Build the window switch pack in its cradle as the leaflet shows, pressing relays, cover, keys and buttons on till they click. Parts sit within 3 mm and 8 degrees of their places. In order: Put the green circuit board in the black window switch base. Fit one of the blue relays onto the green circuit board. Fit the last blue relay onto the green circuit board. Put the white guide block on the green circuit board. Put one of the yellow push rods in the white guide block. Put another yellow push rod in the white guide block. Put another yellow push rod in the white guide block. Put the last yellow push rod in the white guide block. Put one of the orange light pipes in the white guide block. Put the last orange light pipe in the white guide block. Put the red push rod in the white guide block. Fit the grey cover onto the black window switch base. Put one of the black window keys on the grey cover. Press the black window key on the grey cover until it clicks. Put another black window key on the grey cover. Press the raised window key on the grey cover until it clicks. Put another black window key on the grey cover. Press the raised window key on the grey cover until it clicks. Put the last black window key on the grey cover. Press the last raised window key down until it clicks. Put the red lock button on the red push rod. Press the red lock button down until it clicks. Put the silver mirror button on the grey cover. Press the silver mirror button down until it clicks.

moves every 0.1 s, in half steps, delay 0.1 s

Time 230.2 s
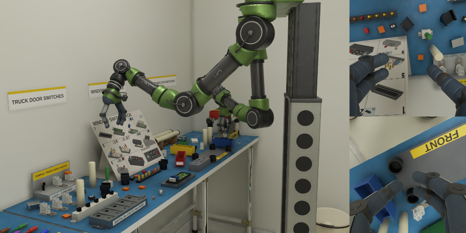C509 R572610784500600500426500433013t500485646i512514647m488515647e602579702 L434576660502600502435503424053t500535645i512466646m488466646e515552636

hold
hold
R502500498 B500500499
B500498494
B500495485
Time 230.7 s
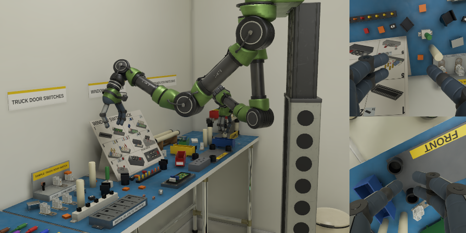C509 R572610784500600500426500433013t500485646i512514647m488515647e602579702 L434576660502600502435503424053t500535645i512466646m488466646e516552636

L502498500 B501492475
B501489464
B501486454
B501483446
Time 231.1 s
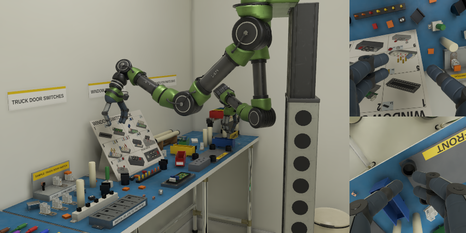C509 R580610788500600500422500437013t500485646i512514647m488515647e606579705 L434576671502600503431503428053t500535645i512466646m488466646e515552645

B501481439
B500479432
B500477427
B500476423
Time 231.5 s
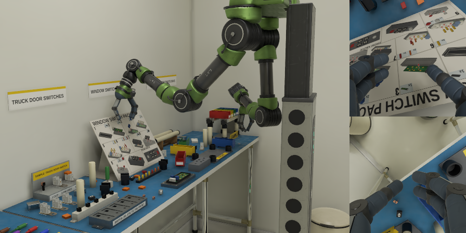C509 R608610799500600500411500454013t500485646i512514647m488515647e616579712 L442576714503600502418503443053t500535645i512466646m488466646e516552670

B501476421
B501476421
B501475422
B500476424
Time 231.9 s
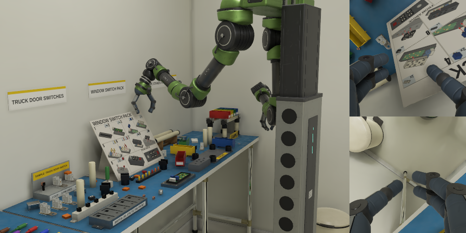C509 R644611805500600500403500476013t500485646i512514647m488515647e631579718 L463576761503600501407503464053t500535645i512466646m488466646e523552701

B500478428
B500480433
B501481440
B501484447
